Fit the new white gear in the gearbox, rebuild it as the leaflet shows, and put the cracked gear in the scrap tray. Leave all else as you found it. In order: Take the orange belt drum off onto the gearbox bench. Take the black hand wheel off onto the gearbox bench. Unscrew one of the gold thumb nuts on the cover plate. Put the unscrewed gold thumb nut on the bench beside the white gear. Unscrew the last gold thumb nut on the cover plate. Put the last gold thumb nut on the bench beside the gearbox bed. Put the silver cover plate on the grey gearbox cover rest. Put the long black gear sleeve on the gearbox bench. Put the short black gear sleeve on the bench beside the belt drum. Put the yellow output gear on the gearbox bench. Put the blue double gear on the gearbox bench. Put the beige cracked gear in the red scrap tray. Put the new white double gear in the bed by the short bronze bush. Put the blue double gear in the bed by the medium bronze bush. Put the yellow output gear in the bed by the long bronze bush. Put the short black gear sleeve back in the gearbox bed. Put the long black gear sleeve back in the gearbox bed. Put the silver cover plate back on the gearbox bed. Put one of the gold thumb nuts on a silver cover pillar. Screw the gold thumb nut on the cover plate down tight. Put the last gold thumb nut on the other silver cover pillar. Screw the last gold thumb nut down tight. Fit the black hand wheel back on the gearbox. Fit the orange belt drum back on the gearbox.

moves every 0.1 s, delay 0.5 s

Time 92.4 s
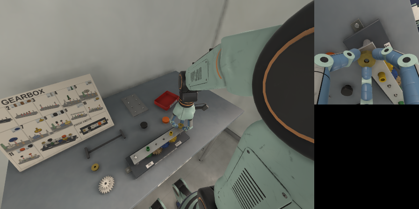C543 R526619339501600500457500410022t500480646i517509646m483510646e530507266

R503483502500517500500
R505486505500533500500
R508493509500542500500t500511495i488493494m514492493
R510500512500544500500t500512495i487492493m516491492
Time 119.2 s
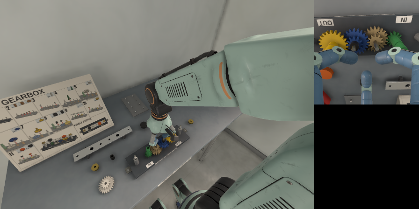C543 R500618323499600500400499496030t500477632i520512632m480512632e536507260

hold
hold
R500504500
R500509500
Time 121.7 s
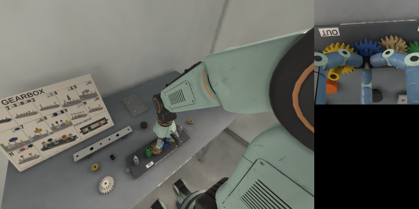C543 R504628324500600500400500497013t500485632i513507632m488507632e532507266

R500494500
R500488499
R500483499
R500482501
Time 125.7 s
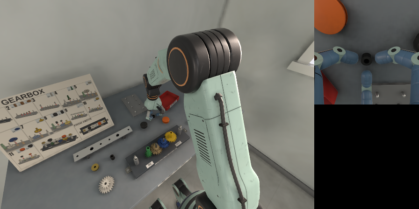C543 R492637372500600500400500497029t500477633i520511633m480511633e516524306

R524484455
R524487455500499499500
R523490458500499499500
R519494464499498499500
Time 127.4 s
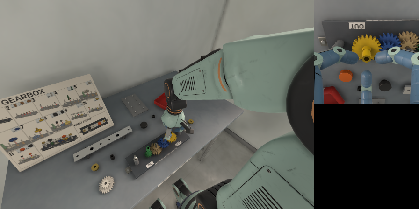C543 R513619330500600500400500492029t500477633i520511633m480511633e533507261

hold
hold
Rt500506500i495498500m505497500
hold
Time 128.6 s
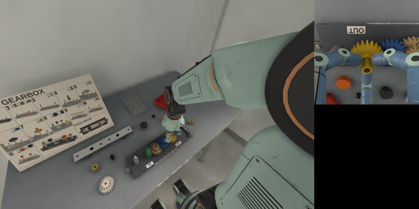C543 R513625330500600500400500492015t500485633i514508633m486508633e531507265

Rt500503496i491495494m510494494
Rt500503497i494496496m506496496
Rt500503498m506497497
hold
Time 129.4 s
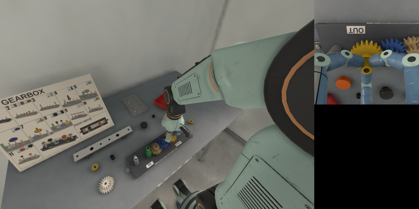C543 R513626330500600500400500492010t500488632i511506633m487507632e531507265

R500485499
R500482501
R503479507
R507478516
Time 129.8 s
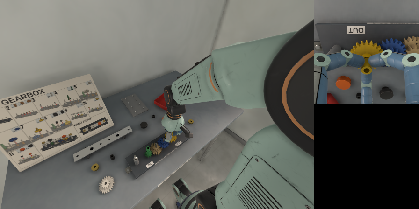C543 R513626330500600500400500492010t500488632i511506633m487507633e531507265

R512482528
R516488539
R517497545
R518505547t500504497i493496495m507496495
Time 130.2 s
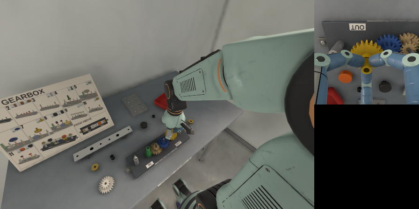C543 R513619330500600500400500492010t500487632i511506633m488507633e533507262

R519513545i492496495m508496495
R517521541
R514529535
R511536529
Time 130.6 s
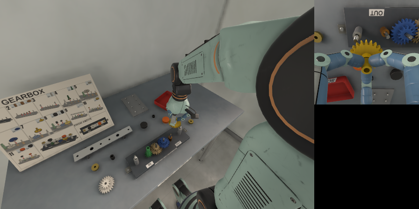C543 R519612343500600499400500492010t500487632i511506633m488507633e530507266

R507536518
R504531509
R501523502
R500515500
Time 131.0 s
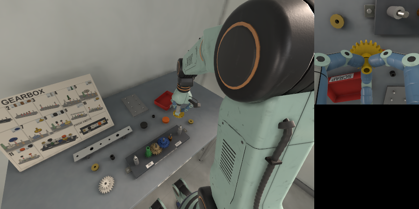C543 R527619362500600499400500492009t500487632i511506633m488507632e528511285

R500508500t500504498i493497496m506497497
Rt500503498i495497496m505498497
hold
hold
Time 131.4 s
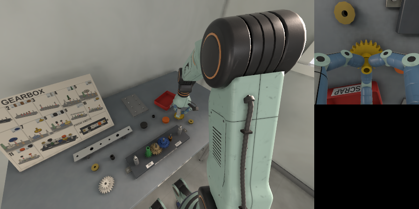C543 R530633369500600499400500492009t500487632i511506633m488507632e529517299

R500501500t500502499i496498498m504498498
Rt500501499i498499499m501499499
Rt500499500i501501500m499501500
Rt500497500i503502500m497502500
Rt500495500i504503500m496503500
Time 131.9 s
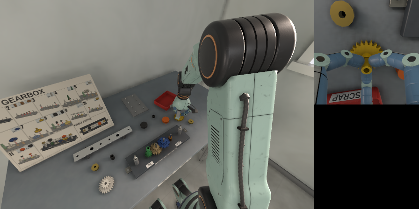C543 R530636369500600500400500492010t500487632i511506632m488507632e528518302

Rt500490500i509505500m492505500
Rt500493500i507504500m495503500
hold
Ri501501500
Rt500500501
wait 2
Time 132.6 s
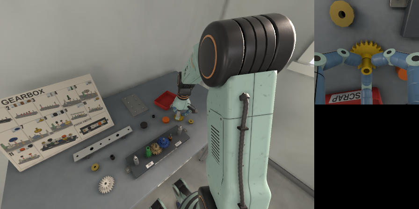C543 R530636369500600500400500492022t500481632i516509632m483510633e528518302

R500499500
R500495500
R500491500
R500485500
R499480499t500494500i505503500m495503500
R495476492499499500500
R491475484499498500500
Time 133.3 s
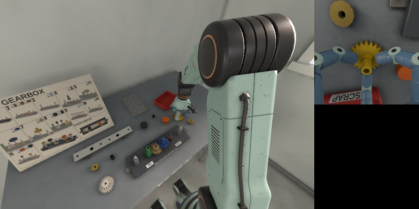C543 R530636369500600500400500492030t500477633i520512633m480512633e528518302

R484477472500497500500
R479480462500496500500
R476484456500496500500
R475488455499496500500
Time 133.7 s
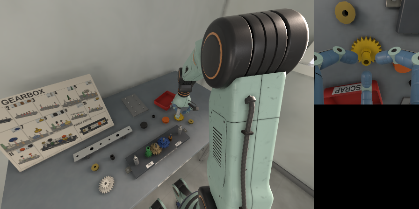C543 R530630369500600500400500492032t500476633i521512633m479512633e529516298

R475493454499496500500
R474496454499496501500
R475500455499496501500
R478505459499496501500
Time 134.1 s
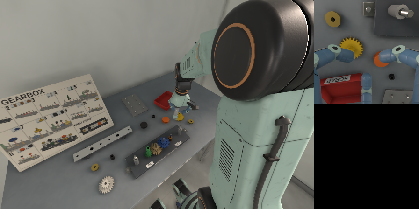C543 R524620358500600500401500487041t500471633i525515633m475514633e528511284

R483512469499497501500
R488517480499498500500
R494519490499498500500
R498519497
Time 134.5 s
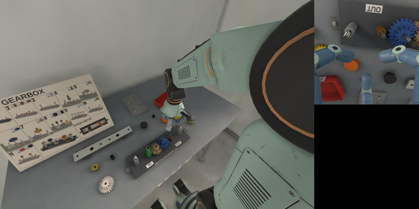C543 R512616338501600500402501482041t500471633i525515633m475514633e531507266

R500514500
R500509500
R500505500
hold
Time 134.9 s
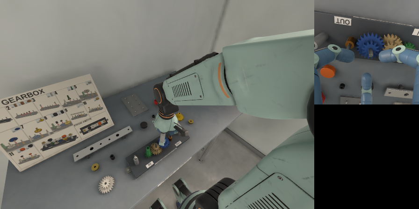C543 R505620325501600500403501477041t500471633i525515633m475514633e535507261

hold
hold
R500504500
R500508500
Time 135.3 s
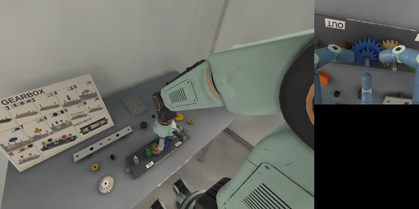C543 R504627324501600500403500476041t500471633i525515633m475514633e533507265

R500508500
R500507500
hold
hold
hold
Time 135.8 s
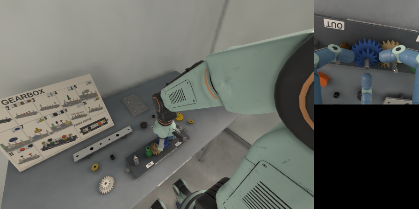C543 R504628324500600500403500476041t500471633i525515633m475514633e533507266

Rt500506500i496497500m504497500
hold
R500501500t500505500i496497500m504497500
Rt500503500i496498500m505498500
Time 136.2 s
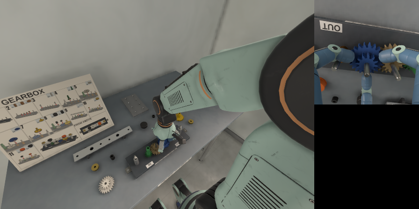C543 R504631324500600499403500476041t500471633i525515633m475514633e531507268

Rt500503500i496498500m501500500
Rt500499499i499500499m501500499
R500500500t500500498i497498497m504498497
Rt500502498i495497497m506496497
Rm505497498
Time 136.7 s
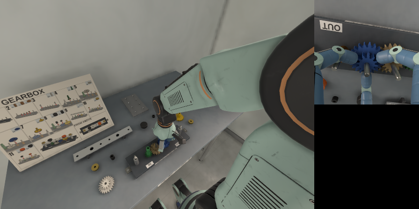C543 R504631324500600500403500476032t500477633i521512633m479512633e531507268

Rm505497498
hold
R500501500
hold
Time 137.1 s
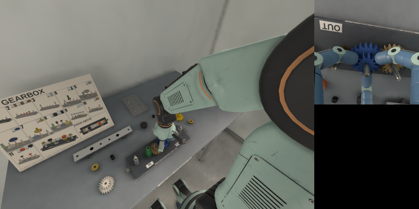C543 R504631324500600500403500476029t500477632i519511632m480511632e531507268

Rt500503498i495497497
Ri494497497m506497497
R500496500t500504498i493496496m507496496
R500486500
R500477500i494497497m506497497
R500472500t500503499i495498498m505498498
R503471502
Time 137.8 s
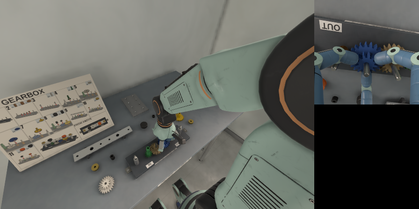C543 R504631324500600500403500476028t500477632i519511632m481511632e531507268

R509474505
R519479510t500503498i494497497m506497497
R531486516m507497496
R540493521m506497497
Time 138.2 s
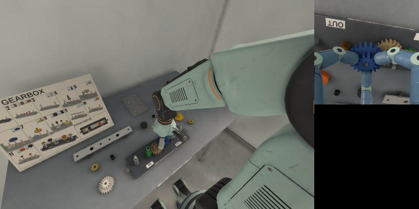C543 R504624324500600500403500476028t500477632i519511632m481511632e534507264

R544500523m507497496
R545505524t500504498i493496496m508496496
R545509524
R545512523
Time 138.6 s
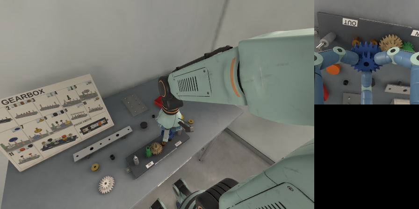C543 R510613327500600500403500476028t500477632i519511632m481511632e536507257

R544515522
R543517522
R542520522
R540524521
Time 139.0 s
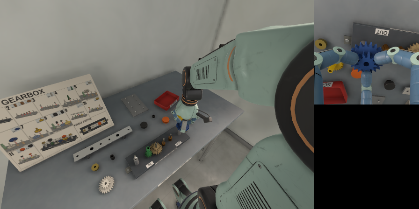C543 R529614336499600499403499476028t500477632i519511632m481511632e530507260

R537528519
R531529516
R522528511
R512524506
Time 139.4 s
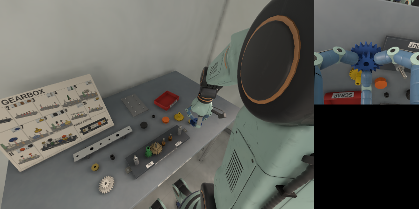C543 R548620345499600499403499476028t500477632i519510632m481511632e529509274

R505518502
R502512500
R500506500
hold
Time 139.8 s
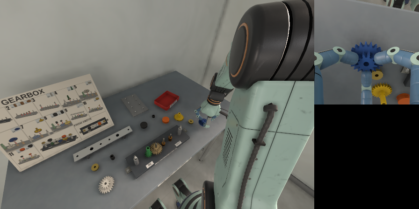C543 R563631352499600499403499476028t500477632i519510632m481511633e535512290

hold
Rt500503499i494498497m506497497
Rt500501500i498499499m502499499
Rt500499500i501501500m499501500
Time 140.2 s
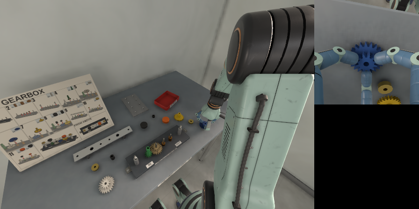C543 R565638353500600499403500476028t500477632i519511632m481511632e538515297

Rt500497500i503502500m497502500
Rt500494500i505503500m495503500
Rt500494500i505503500m494503500
Rt500497500
Rm498501500
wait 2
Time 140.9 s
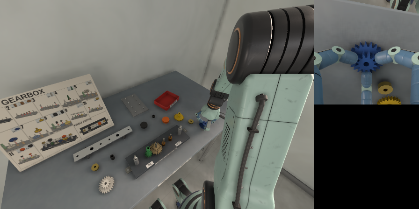C543 R565638353500600499403500476032t500475632i521512632m480512632e538515297

R500499500
R500492500
R499484499
R492476495
R482471491
R470471484
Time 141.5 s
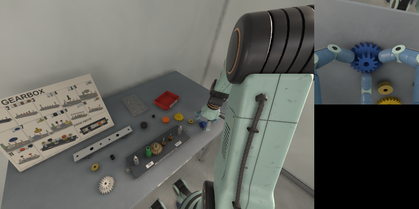C543 R565638353500600499403500476041t500471632i525514632m475514632e538515297

R460476479
R455481476
R453485475
R452488474
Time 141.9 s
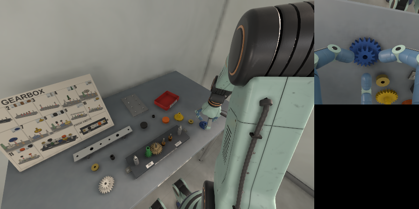C543 R563632353500600500403500476041t500471632i525514632m475514632e536513292

R451490473
R452493473
R452495474
R451498474
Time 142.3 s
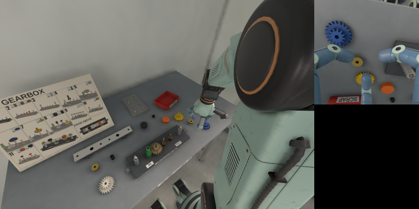C543 R548621345501600500403501476041t500471632i525514632m475514632e530509276

R450500473
R452503474
R457507477499500502500
R466512482
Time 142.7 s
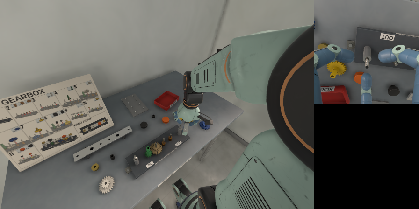C543 R527617334501600500403501476041t500471632i525514632m475514632e530507261

R477517488
R489522494
R496524497
R499519499
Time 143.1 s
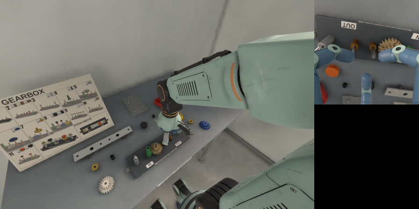C543 R506616323502600500403502476041t500471632i525514632m475514632e537507257

R500514500
R500507500
R500502500
hold
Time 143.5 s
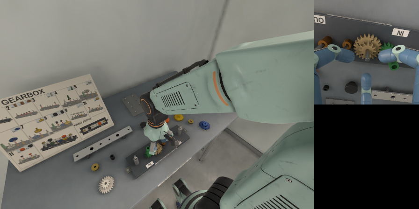C543 R495623318501600500403501476041t500471632i525514632m475514632e536507263

hold
R500504501
R500508501500501500500
R500509501
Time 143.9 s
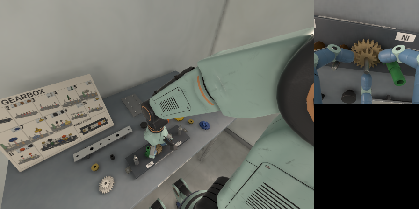C543 R495630318500600499403500476041t500471632i525514632m475514632e533507267

R500507500
R500504500
hold
hold
Rt500506500i496498500m504498500
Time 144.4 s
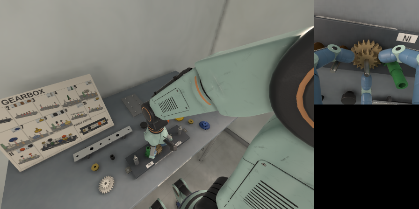C543 R495631318500600499403500477041t500471632i525514632m475514632e532507268

hold
R500501500i496498500m504498500
Rt500503500i496498500m504498500
Rt500499500i496498500m504498500
Ri499500499m501499499
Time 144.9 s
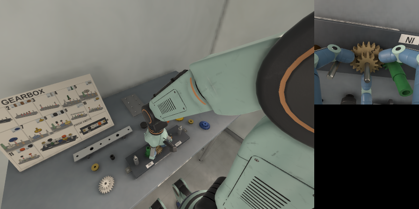C543 R495633318500600500403500477041t500471632i525514632m475514632e531508270

Rt500501499i496498498m504498498
Rt500504498i494497496m506497496
R500500500t500503498i495497497
Rt500501499i497498498m503499498
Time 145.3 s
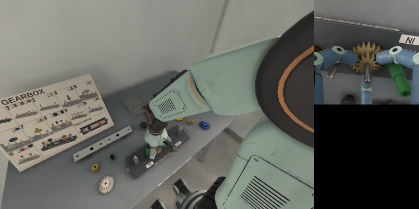C543 R495633318500600500403500477031t500477632i521512632m479512633e531508270

R500500500
hold
Ri496498498m503498498
hold
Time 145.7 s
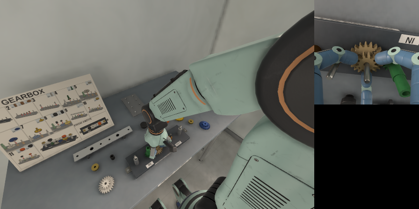C543 R495633318500600500403500477028t500477632i519511632m481511632e531508270

hold
Rt500502499m504498498
R500496500
R500487500
R500479500i495498498
R500474500
R500472500
R500473500i495497497m505498497
